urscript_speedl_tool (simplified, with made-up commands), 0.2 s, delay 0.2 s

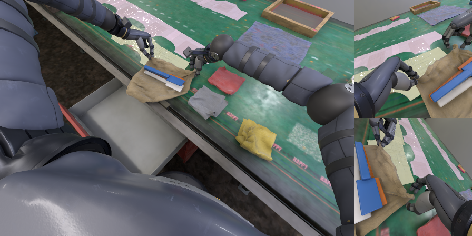R 82 481 502, -10 99 1, -21 -3 98, 36, tips 15 22 125, 24 72 125, 6 72 125, -10 40 66, -21 39 60. L -126 466 582, 28 93 -25, -64 -1 -77, 0, tips 15 -39 125, 25 -48 125, 8 -50 126, -10 -43 56, -22 -42 51. Base. Head 22 62. Camera 1348, 0 88 47, 100 0 0

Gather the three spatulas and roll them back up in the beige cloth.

right: speedl(in_tool([0.000, 0.001, 0.002, -0.01, 0.04, 0.00]), a=5)
right: rq_move(197)
right: set_thumb([0.000, 0.014, 0.000])
right: set_index([0.000, -0.012, 0.000])
right: set_middle([0.000, -0.012, 0.000])
right: set_ring([0.000, 0.000, 0.000])
right: set_little([0.000, 0.000, 0.000])
left: speedl(in_tool([0.000, 0.000, 0.000, 0.00, 0.00, 0.00]), a=5)
left: rq_move(255)
left: set_thumb([0.000, 0.000, 0.000])
left: set_index([0.000, 0.000, 0.000])
left: set_middle([0.000, 0.000, 0.000])
left: set_ring([0.000, 0.000, 0.000])
left: set_little([0.000, 0.000, 0.000])
set_base([0.000, 0.000, 0.00])
set_head([0.00, 0.00])
